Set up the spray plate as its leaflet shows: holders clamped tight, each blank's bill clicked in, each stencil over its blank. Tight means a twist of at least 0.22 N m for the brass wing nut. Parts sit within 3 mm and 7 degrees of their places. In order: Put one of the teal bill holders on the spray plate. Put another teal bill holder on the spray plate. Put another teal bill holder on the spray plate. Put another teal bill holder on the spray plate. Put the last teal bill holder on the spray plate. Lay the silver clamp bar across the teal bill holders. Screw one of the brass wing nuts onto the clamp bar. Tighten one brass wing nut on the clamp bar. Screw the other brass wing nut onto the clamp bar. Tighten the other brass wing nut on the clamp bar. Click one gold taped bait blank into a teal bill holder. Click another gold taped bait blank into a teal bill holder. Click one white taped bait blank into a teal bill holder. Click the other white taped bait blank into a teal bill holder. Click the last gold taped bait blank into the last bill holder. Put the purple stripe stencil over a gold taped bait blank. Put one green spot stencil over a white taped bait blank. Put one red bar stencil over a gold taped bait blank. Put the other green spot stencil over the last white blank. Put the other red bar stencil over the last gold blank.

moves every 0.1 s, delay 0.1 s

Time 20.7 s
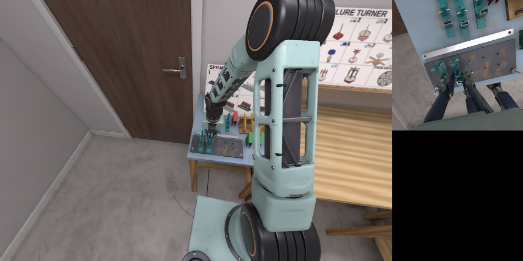C554 R519668358500600500599500485019e533522315

R501473503
R502471507
R504478522
R507490538
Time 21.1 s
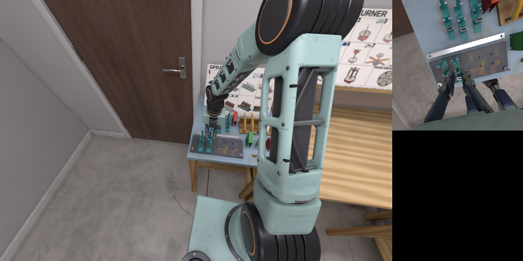C554 R519657361500600501599500485019e536518310

R510499549
R511502552
R512502552
R511503549
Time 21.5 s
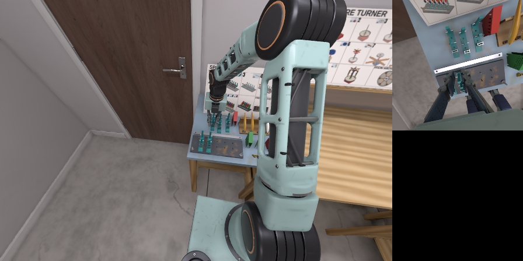C554 R524656382500600499599500485019e539528320

R508506541
R505508528
R503507514
R501505505
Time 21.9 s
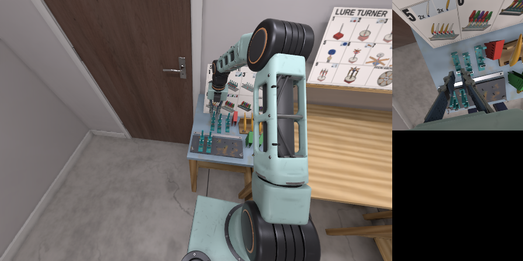C554 R527658397500600499599500485019e540537327

hold
hold
R500500500
hold
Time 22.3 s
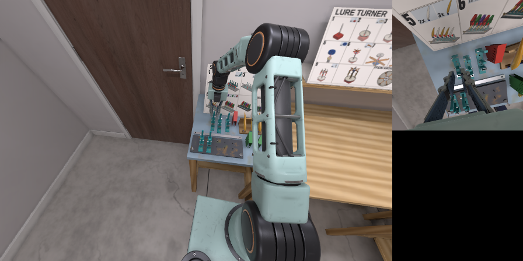C554 R527659398500600500599500485019e539538328

R500502500
R500508500
R500516499
R500524500
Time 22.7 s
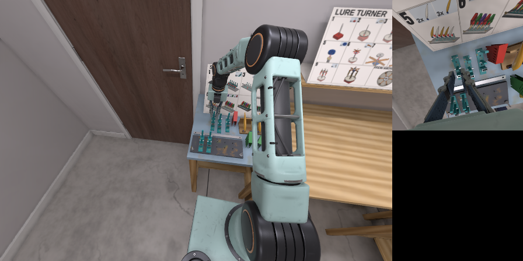C554 R527663398500600500599500485019e539540329

R500526500
R500519500
R500510500
R500504500
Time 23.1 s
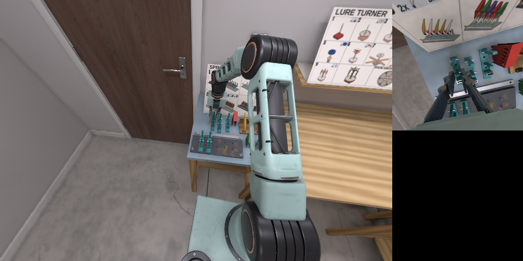C554 R527671398500600500599500485019e539544332

hold
hold
R500499500500500500481
hold
R500500500
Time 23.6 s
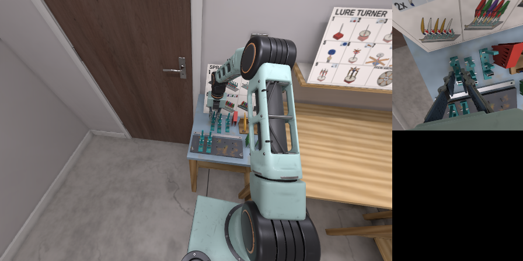C554 R527671398500600500599500485016e539544332

hold
hold
hold
hold
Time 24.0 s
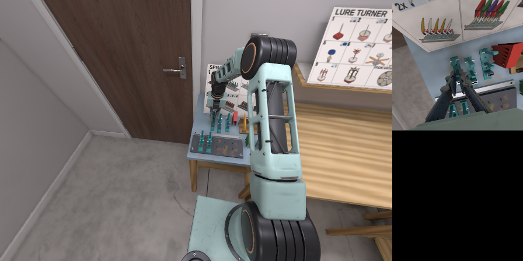C554 R527671398500600500599500485009e539544332

hold
R500492500
R500482500
R500468500
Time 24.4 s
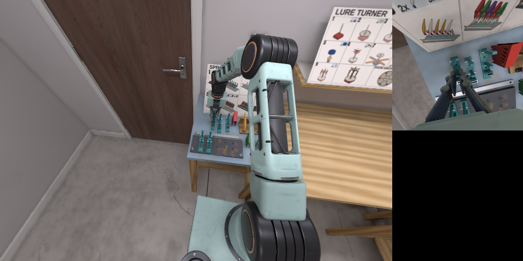C554 R527668398500600500599500485009e539542330

R500459499
R500457497
R501463492
R501474481
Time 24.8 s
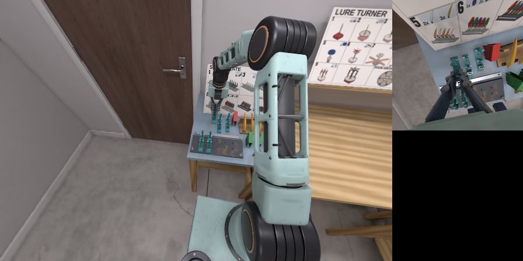C554 R527650396500600501599500485009e539532323

R502485470
R502497459
R503506453
R503512451
